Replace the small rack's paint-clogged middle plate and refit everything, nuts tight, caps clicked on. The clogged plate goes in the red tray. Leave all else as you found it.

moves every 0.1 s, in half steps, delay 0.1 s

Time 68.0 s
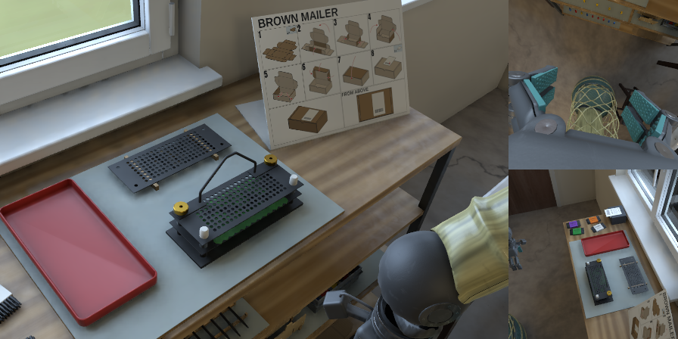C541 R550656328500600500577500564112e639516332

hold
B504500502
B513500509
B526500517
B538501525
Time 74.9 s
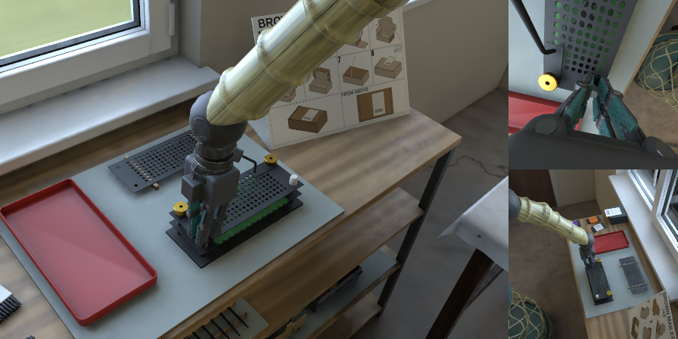C541 R496678411495600495567500426011e563524378

R498492501504500495500
R497480499508500493500
R499470498508500493500
R505466493504500495500
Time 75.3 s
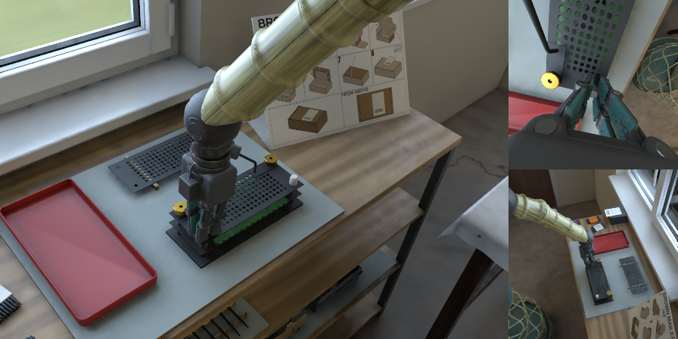C541 R496676411499600499567500426011e561524373

R515472485
R530490468
R542516452e516486480
R541548455e494502494
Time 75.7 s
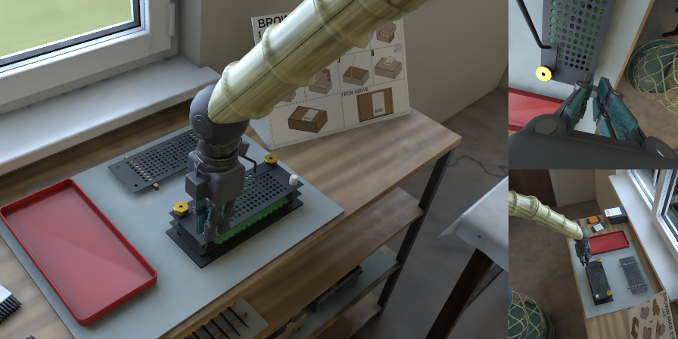C541 R500672406500600500567500426011e565521365

R531570469e472520511
R516574484e463528520
R505562493e464530522
R503546496e472524520
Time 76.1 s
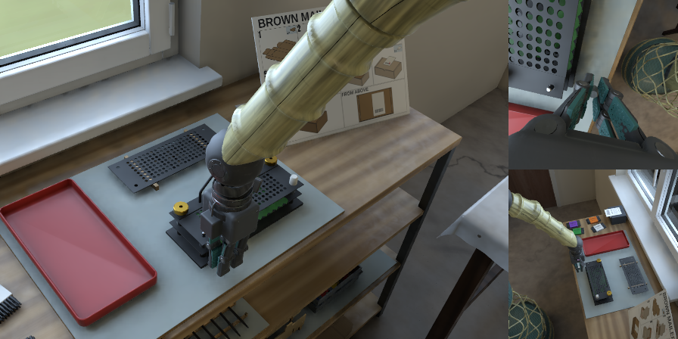C541 R506686400500600500568499426011e560524366

R502532499e478518514
R500520500e487512509
R500512500e491508505
R500506500502500499500e496504502
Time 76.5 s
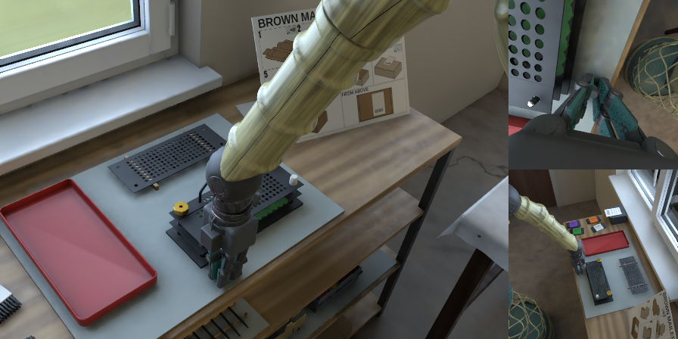C541 R506693399500600499568500426011e555528370

Re498502501
hold
hold
R499502498500500500517
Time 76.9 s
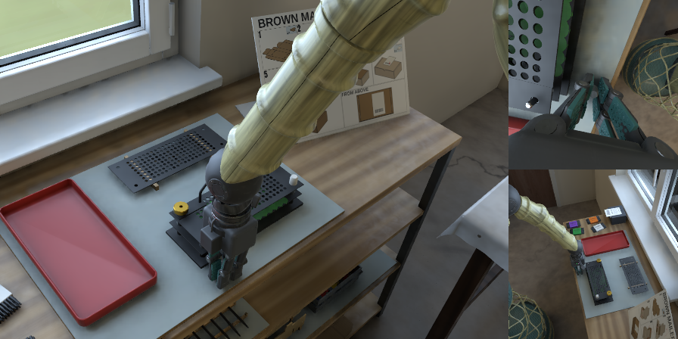C541 R506693399500600500567500426011e555528370

hold
R498502501
hold
hold
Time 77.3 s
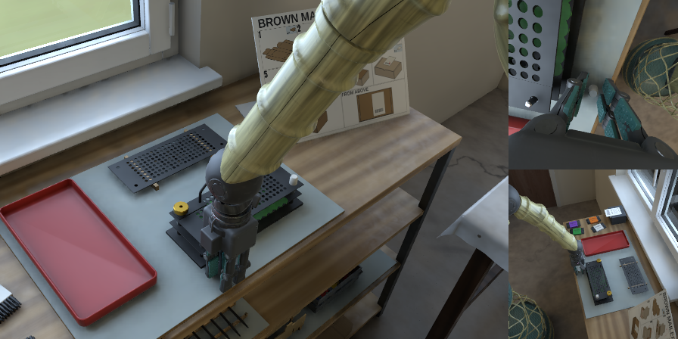C541 R506693399500600500567500426028e555528370

hold
R498496501
R498488501
R500476500
R503464501
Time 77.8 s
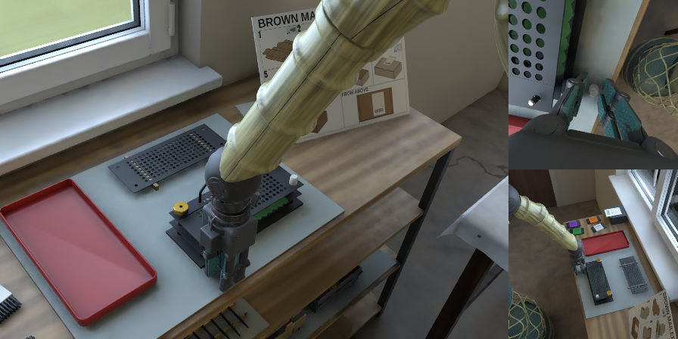C541 R506692399500600500567500426028e556528369

R507452508
R512442518
R525438541
R539442563
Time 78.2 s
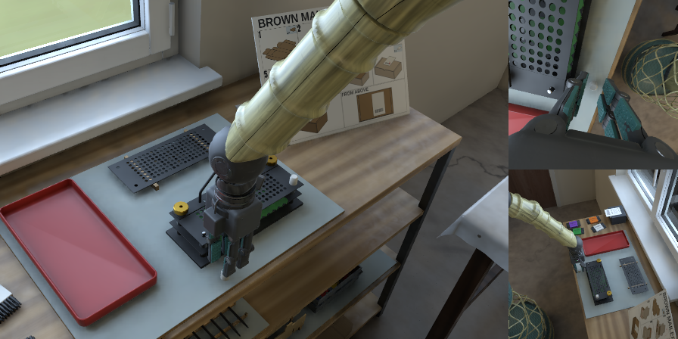C541 R507682402500600500567500426028e563522366

R548454576
R551466581e552482549
R553476585e548486554
R554482587500498500500e541492550
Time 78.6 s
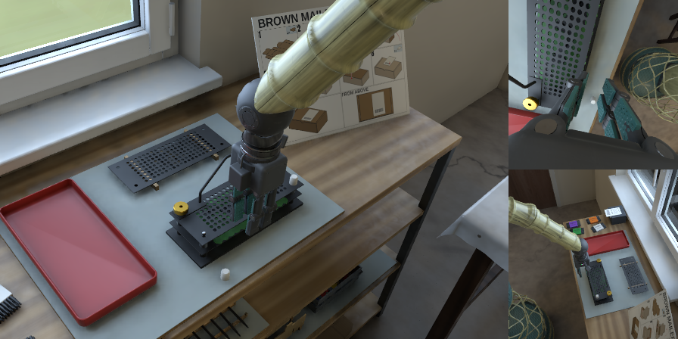C541 R517671417500600500567500426028e575516374

R554486587e537496548
R553490585e533498548
R548494581e530502547
R544498572e526504543
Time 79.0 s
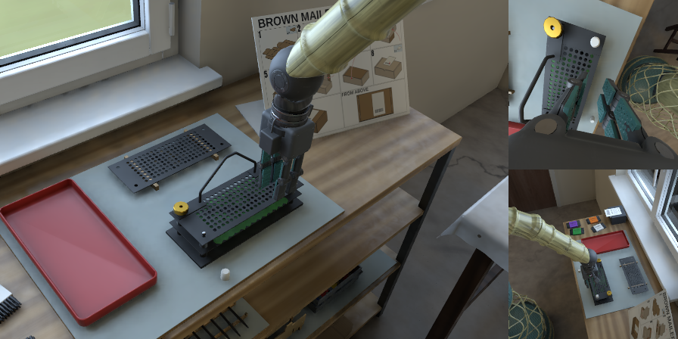C541 R529668436500600499568500427028e585515386

R533504557
R523506538
R511504519
R503500505
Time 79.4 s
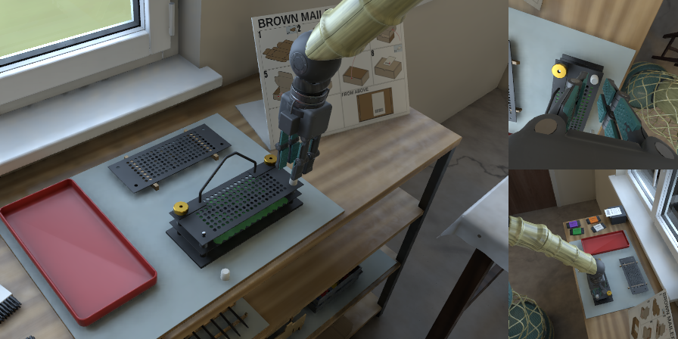C541 R537668449500600499568500427028e589516394

hold
hold
R500514496500500500495
R502528495
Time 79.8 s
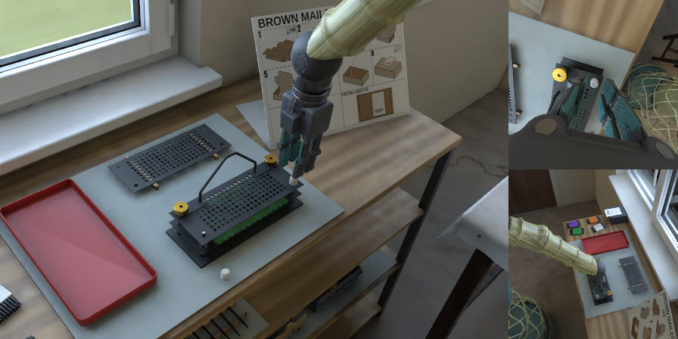C541 R537668450500600500568500427028e589516395

R501540497
R501544497
R499534498
R499518498
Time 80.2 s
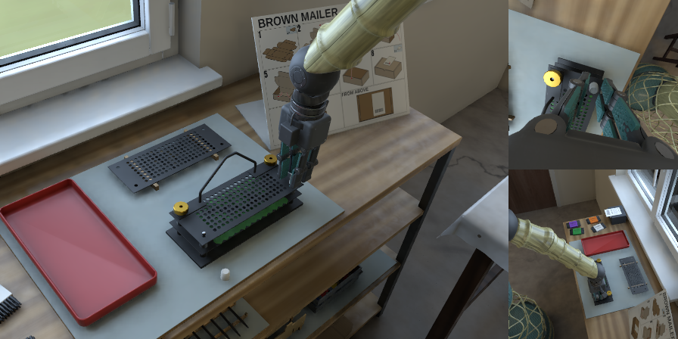C541 R538676449500600500568500427023e585519398

hold
hold
hold
R500504500500500500490
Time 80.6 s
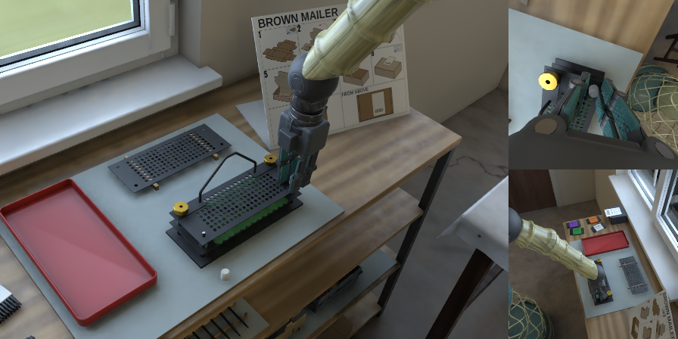C541 R537678449500600500568500427023e584520399

R500504500500500500490
R500504500500500500490
R500502500500500500486
hold
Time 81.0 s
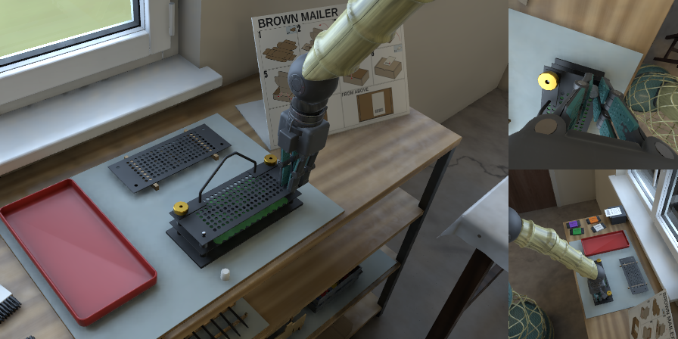C541 R538678449500600500568500427013e583520399

hold
hold
hold
R499502498502500499500
R497500499504500495500
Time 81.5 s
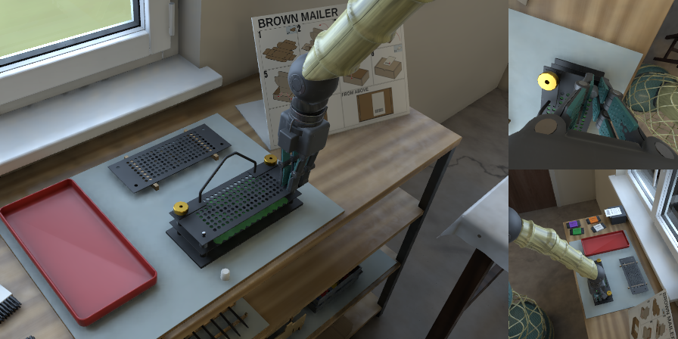C541 R538678449500600500568500427011e583520399

R497500499507500492500
R497500499509500491500
R499502498506500494500
hold
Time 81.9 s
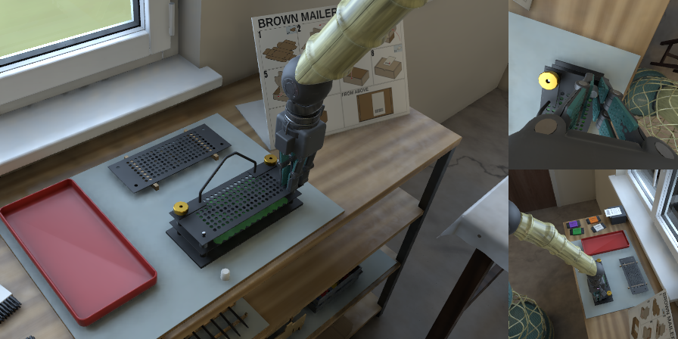C541 R537678449506600505568500427011e578521393

hold
R500496500496500502500
R500490500494500506500
R500480500493500508500
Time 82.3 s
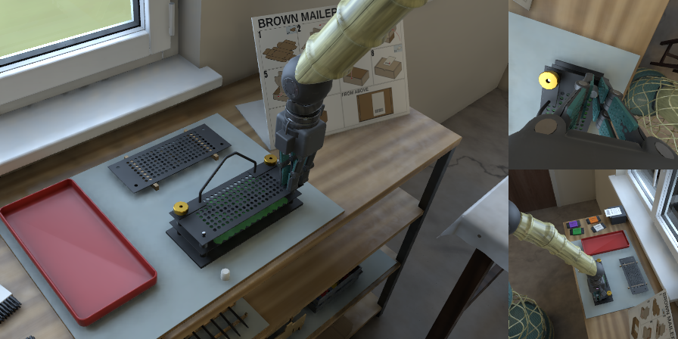C541 R537677449505600504568499427011e578520393

R502472499493500508500
R508468493e546482505
R515472485
R528492469
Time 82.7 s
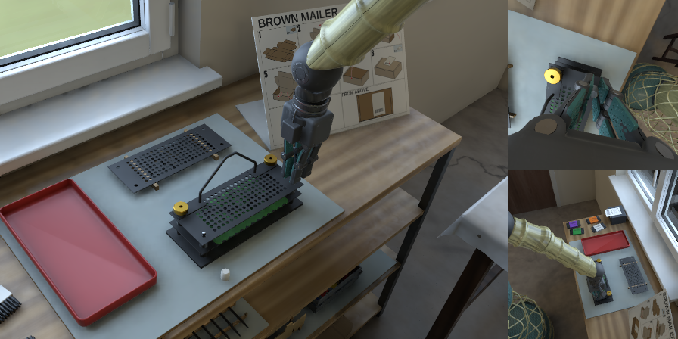C541 R539672448500600500568500427011e587517396

R540516456
R539548458
R528570471
R515572485
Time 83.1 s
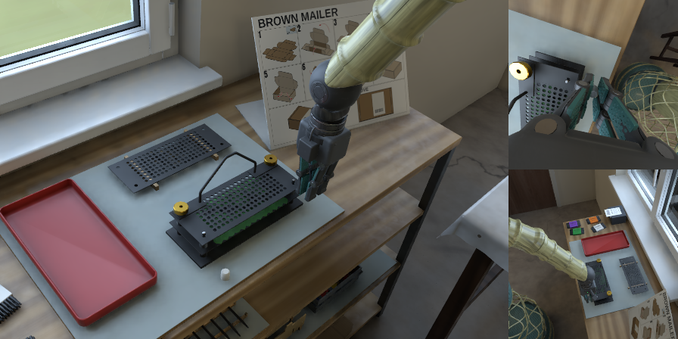C541 R546678440500600500568500427011e589516394

R508560493
R503544496
R501532497
R500522500
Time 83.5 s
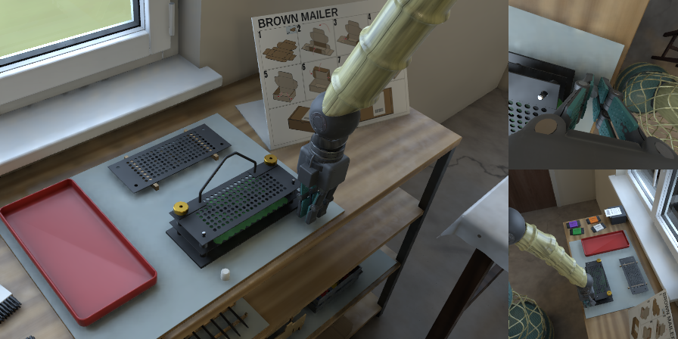C541 R548690438500600500568500427011e582522401

R500512500
R500504500
hold
R499500498
hold
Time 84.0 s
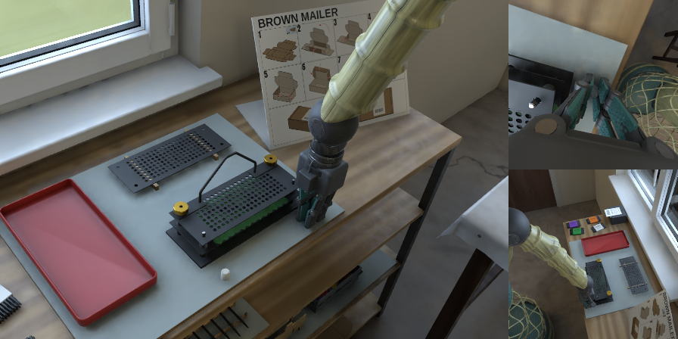C541 R548693438500600500568500427011e580524403

hold
hold
R500500500500500500517
hold
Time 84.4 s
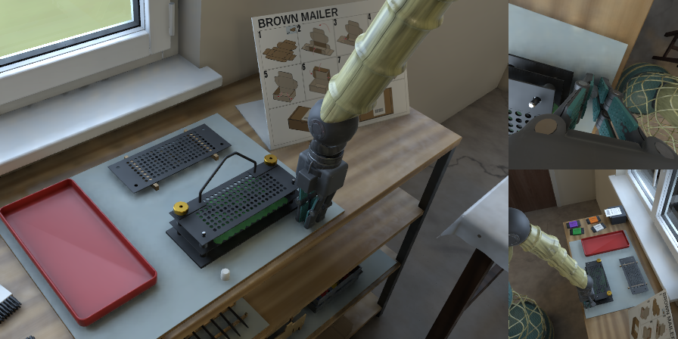C541 R548693438500600500568500427011e580524403

hold
hold
hold
hold
R500486500500500500508
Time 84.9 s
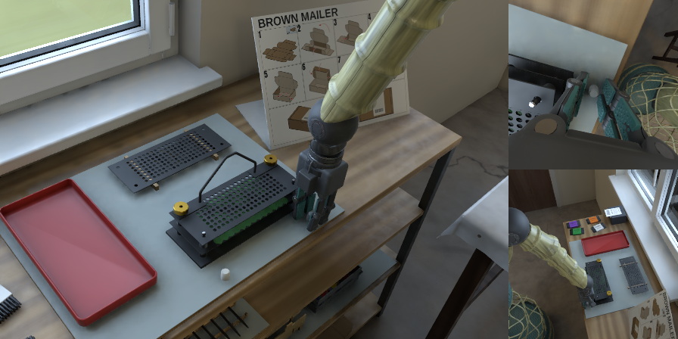C541 R548692438500600500568500427028e580524403

R500468500
R499446498e538470473
R499434498e545464466
R497426504e545464457
